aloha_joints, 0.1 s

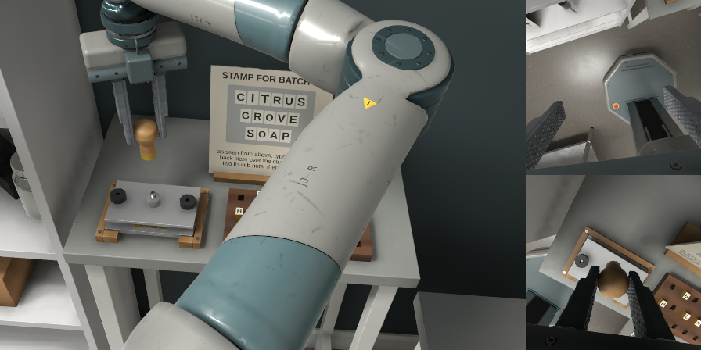R joints 100 25 -89 101 -81 93 -134, 585 -73 1058, 1 0 -100, 50 -86 0, 36. L joints -31 140 75 132 140 -82 82, 331 161 1233, 0 0 -100, 0 -100 0, 128. Torso joints 705. Camera 6 -332 1611, 69 9 -72, 19 -98 6
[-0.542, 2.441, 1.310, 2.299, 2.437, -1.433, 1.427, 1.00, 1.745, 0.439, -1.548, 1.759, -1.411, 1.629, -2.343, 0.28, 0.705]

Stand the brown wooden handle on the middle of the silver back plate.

[-0.540, 2.442, 1.311, 2.296, 2.439, -1.436, 1.425, 1.00, 1.731, 0.472, -1.529, 1.852, -1.404, 1.640, -2.691, 0.21, 0.704]
